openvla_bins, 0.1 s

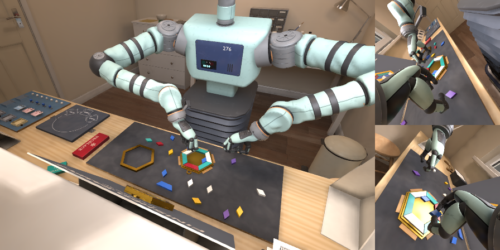R 5 88 712, 2 83 56, 57 45 -69, 6, tips 15 26 90, 16 50 91, 5 38 53. L 168 102 695, -4 81 59, 100 8 -4, 15, tips 14 -20 90, 14 -59 92, 5 -37 62. Base. Camera 543, 1 -81 -59

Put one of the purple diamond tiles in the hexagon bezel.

128 133 131 129 129 130 0 128 128 128 128 128 128 128 128 128 128 133 132 128 128 128 47 128 128 128 128 128 128 128 128 128 128 128 128
